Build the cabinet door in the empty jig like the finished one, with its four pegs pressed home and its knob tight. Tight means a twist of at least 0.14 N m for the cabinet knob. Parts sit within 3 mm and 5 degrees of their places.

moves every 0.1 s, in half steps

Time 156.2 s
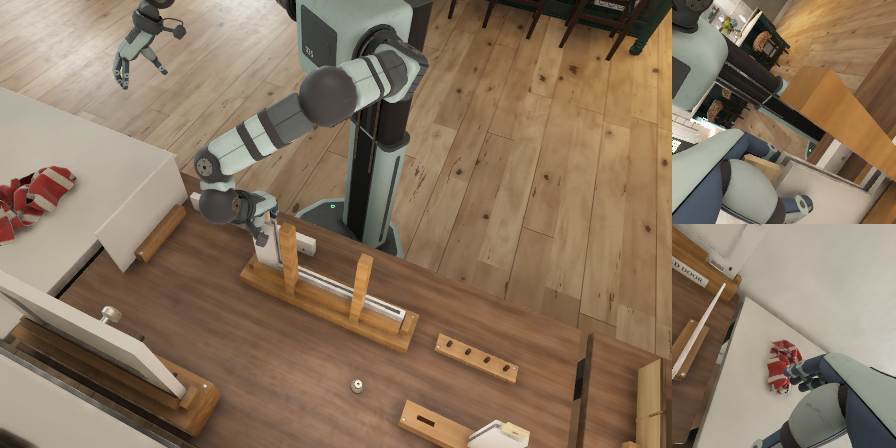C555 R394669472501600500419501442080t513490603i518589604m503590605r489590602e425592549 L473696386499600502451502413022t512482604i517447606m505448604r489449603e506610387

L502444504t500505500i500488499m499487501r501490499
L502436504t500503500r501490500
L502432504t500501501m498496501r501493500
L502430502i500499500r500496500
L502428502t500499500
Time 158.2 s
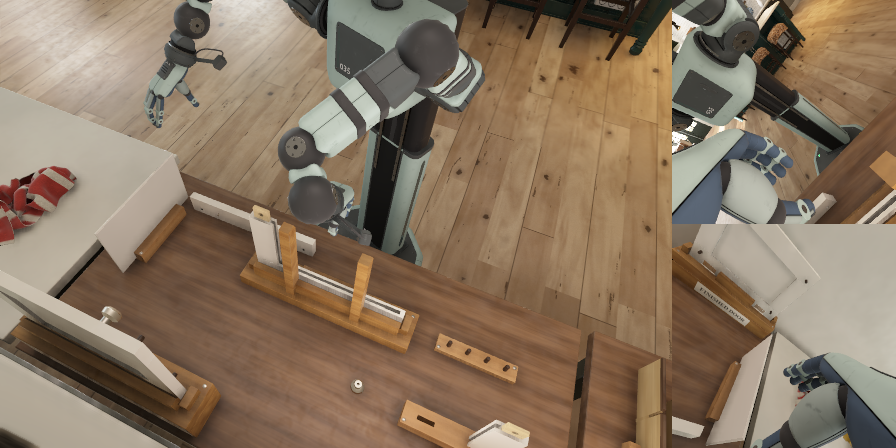C555 R425668437500600501430501429080t513490603i518589604m503590605r489590602e438592522 L517667366499600503466502406036t512485604i517436605m503437606r489437602e541591389

L495496511 B480545548
B484534537
B490520522
hold
hold
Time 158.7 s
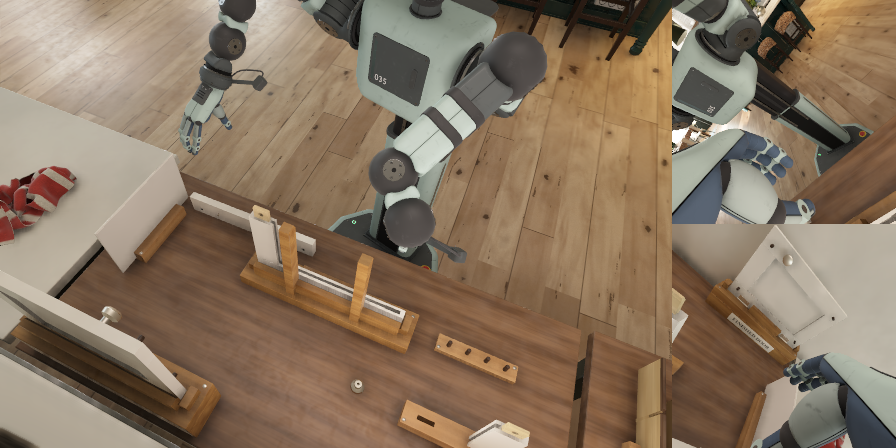C555 R443668422500600501437501422080t513490603i518589604m503590605r489590602e451593504 L542666360498600502475502403036t512485604i517436605m503437606r489437602e568591384

hold
hold
hold
hold
hold
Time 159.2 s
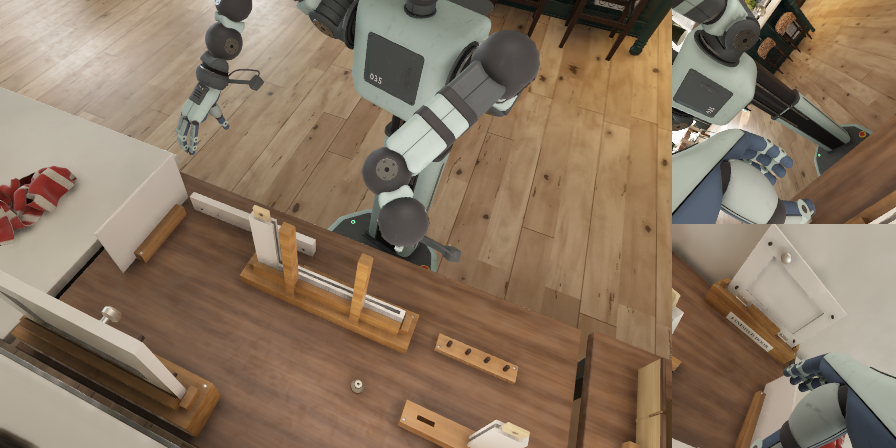C555 R442668422501600501437501423080t513490603i518589604m503590605r489590602e451592504 L541666360498600502475502403036t512485604i517436605m503437606r489437602e567591383

hold
hold
hold
L506502499500512502500t500501500i500499500m500499499r500498500
L513506492498524502500
